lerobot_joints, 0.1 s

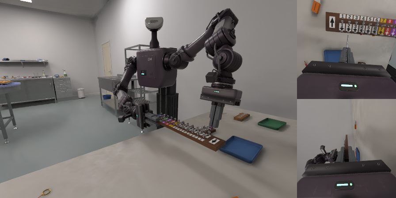R joints 43 -11 -71 60 -11 11 128, 467 382 83, 17 99 0, -5 1 -100, 12. L joints 5 126 -34 100 -42 31 -86, 391 575 105, 21 -4 -98, -17 -99 0, 2. Torso joints 680. Camera 849 722 295, -69 -69 -23, -70 71 -2
{"right_j1.pos": 43.2, "right_j2.pos": -11.3, "right_j3.pos": -70.5, "right_j4.pos": 60.4, "right_j5.pos": -11.3, "right_j6.pos": 11.4, "right_j7.pos": 128.0, "right_grip.pos": 10, "left_j1.pos": 4.6, "left_j2.pos": 126.1, "left_j3.pos": -33.5, "left_j4.pos": 99.6, "left_j5.pos": -42.3, "left_j6.pos": 30.8, "left_j7.pos": -85.9, "left_grip.pos": 2, "t1.pos": 679.8}

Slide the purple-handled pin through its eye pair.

{"right_j1.pos": 43.1, "right_j2.pos": -11.2, "right_j3.pos": -70.5, "right_j4.pos": 60.6, "right_j5.pos": -11.2, "right_j6.pos": 11.6, "right_j7.pos": 127.9, "right_grip.pos": 0, "left_j1.pos": 5.8, "left_j2.pos": 126.6, "left_j3.pos": -33.8, "left_j4.pos": 101.4, "left_j5.pos": -42.6, "left_j6.pos": 30.3, "left_j7.pos": -85.0, "left_grip.pos": 4, "t1.pos": 679.8}
